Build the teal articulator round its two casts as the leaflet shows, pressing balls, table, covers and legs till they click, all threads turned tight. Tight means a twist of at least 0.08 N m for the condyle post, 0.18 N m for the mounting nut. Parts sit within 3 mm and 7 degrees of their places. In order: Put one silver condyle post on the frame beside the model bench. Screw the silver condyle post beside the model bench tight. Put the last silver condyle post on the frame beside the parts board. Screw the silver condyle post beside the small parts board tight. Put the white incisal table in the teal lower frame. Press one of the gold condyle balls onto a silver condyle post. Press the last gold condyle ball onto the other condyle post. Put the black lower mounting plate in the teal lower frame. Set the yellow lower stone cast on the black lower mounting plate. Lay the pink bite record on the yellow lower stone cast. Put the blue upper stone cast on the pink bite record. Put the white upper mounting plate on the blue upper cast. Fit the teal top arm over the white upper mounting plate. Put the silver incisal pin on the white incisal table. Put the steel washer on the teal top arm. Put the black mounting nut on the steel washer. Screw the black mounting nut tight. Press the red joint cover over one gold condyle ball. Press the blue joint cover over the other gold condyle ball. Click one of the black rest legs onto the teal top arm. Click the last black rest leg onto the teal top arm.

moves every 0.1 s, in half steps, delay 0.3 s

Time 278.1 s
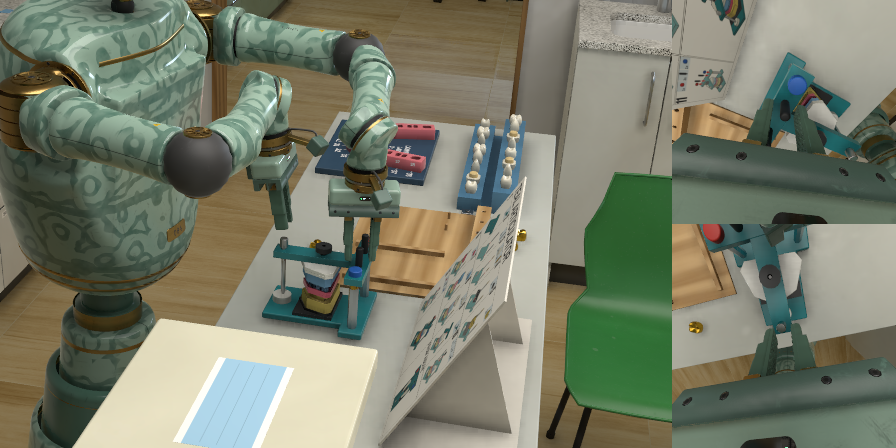C526 R486700665515599497480500402019e459646596 L519710654499600500400499495027e517649727

R459458386500500506500 L534500632
R456478377502500507500e395510420 L532502632
R454492372501500509500e389526426 L534502632
R454508372499500508500 L534502632
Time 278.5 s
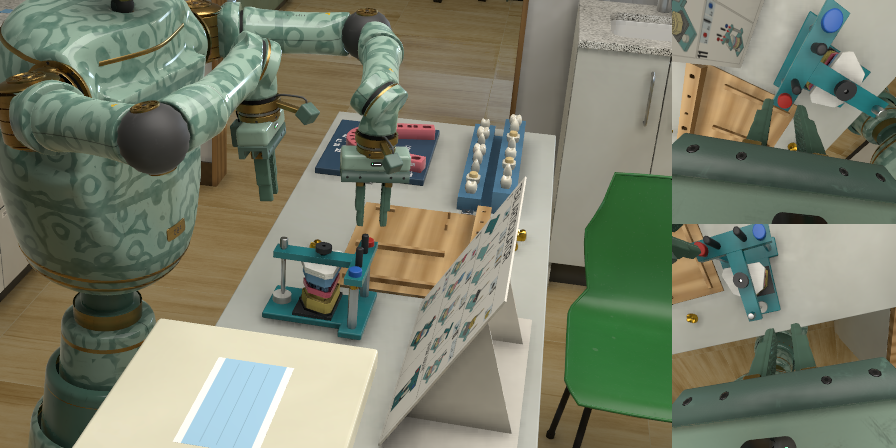C526 R480685645511599498480501402019e442636580 L525707679500600499400500495027e521646752

R456522377499500508500 L534502632
R459542382499500508500 L534502632
R462562392500502506500 L533502630
R471586412500502506500 L533506628
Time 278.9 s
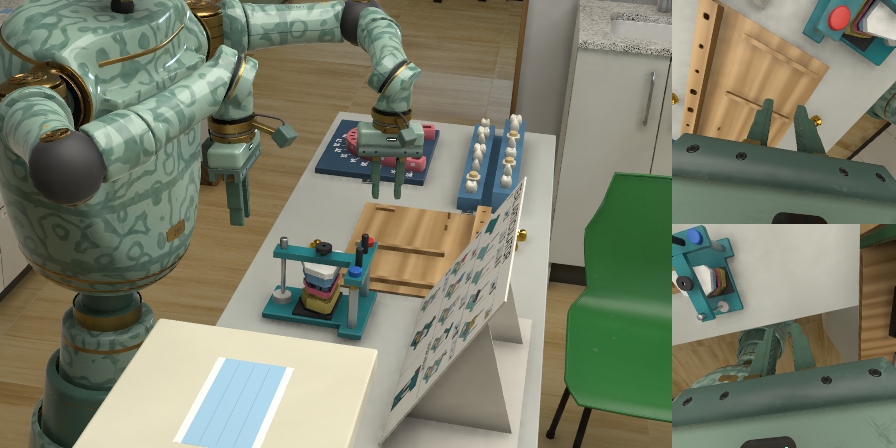C526 R472685621507600500481501402019e423641569 L532707703500600499400500495027e518647772

R479602437500500506500 L531510623
R486592463498500506500 L524518596
R493566485499500504500 L516524559
R498538495 L508518529
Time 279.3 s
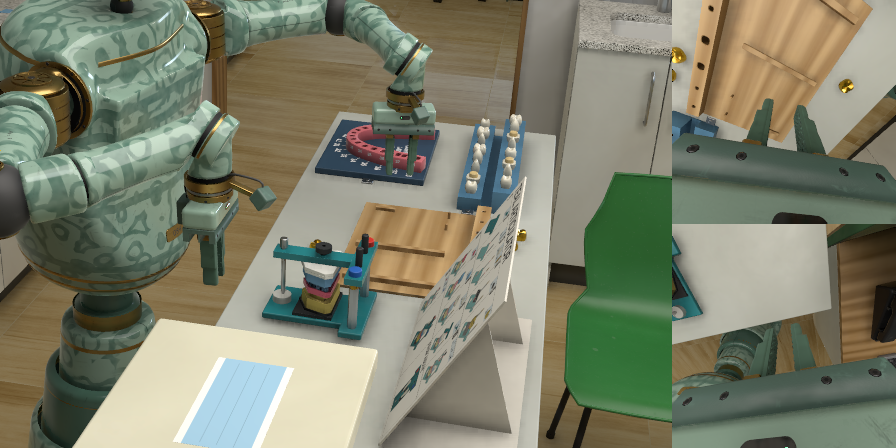C526 R465700600502600501480501402019e402650563 L539707731500600499400500495027e509649794

R499514497
R498502499
hold
hold
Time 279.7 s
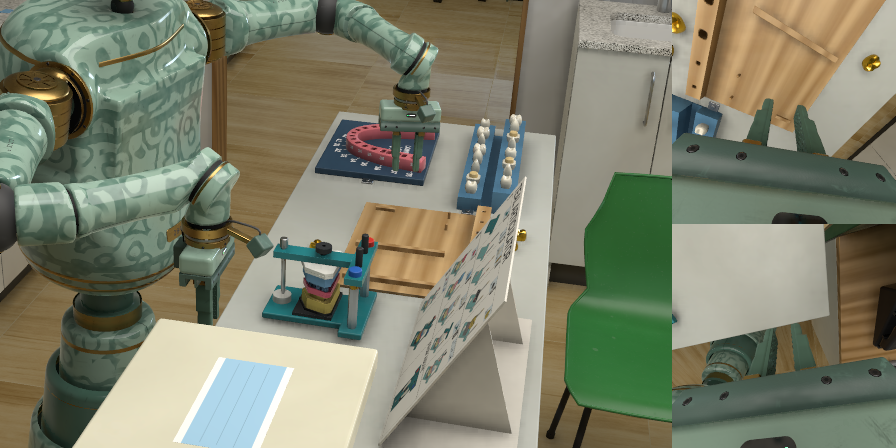C526 R463712597500600501480501402019e399656563 L542711742499600500400499495027e502652803

hold
hold
hold
hold
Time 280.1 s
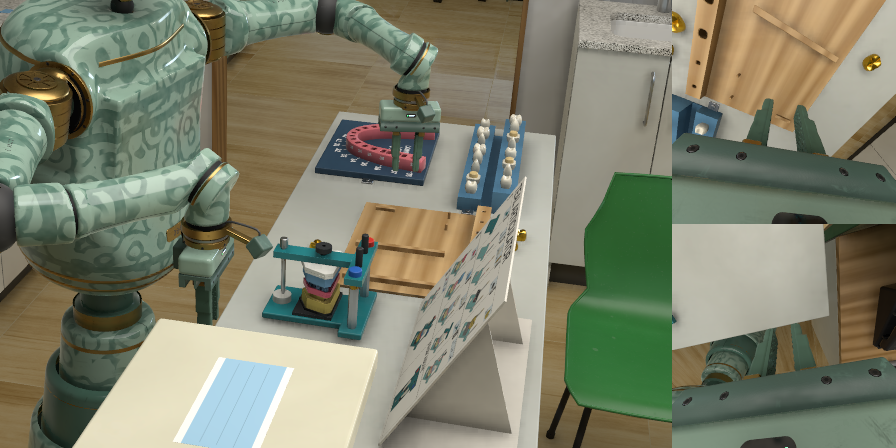C526 R463712597500600500480500402019e399656563 L542711742499600500400499495027e502652803

hold
hold
hold
hold
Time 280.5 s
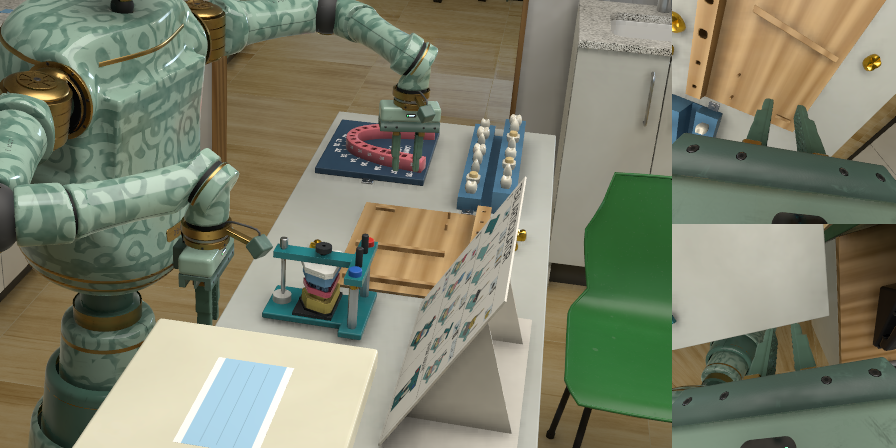C526 R463712597500600500480500402019e399656563 L542711742499600500400499495027e502652803

done
